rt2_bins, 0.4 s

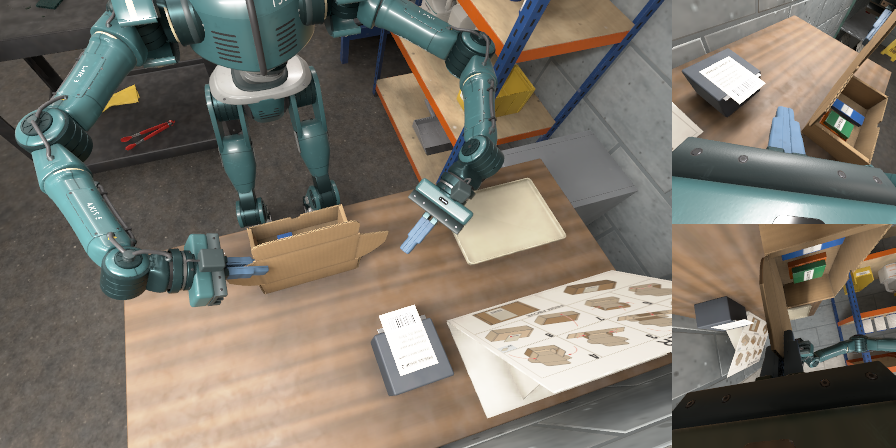R 598 -97 1018, 0 85 -52, -100 0 0, 3. L 627 181 1004, 43 -73 -53, -86 -51 0, 0. Base. Camera 841 -37 1623, -43 14 -89, 27 96 2

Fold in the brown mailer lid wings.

0 128 128 128 128 128 128 255 128 128 128 128 128 128 254 128 128 128
